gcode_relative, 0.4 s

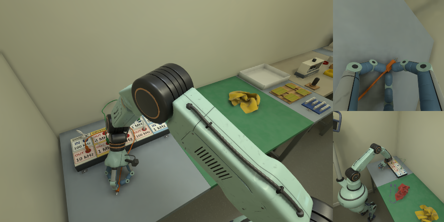R 462 68 8, -34 48 -81, 48 83 29, 16, tips 0 -15 132, 14 8 132, -14 8 132. Base. Camera 136 206 671, 43 -62 -66, -81 -58 1

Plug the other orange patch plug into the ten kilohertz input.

G91 G1 X0.0 Y-0.5 Z-3.5 A0.0 B0.0 C0.0 S0.0
M100 (thumb) 0.0 3.4 -0.1
M100 (index) -3.7 -1.8 -0.8
M100 (middle) 4.0 -2.0 -0.1
